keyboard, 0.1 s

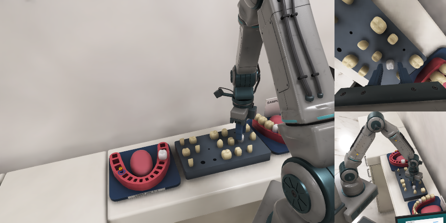R 204 555 719, 0 100 0, 51 0 86, 35. Base. Camera 627, -6 52 85, 99 11 0

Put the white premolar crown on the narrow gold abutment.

> f5
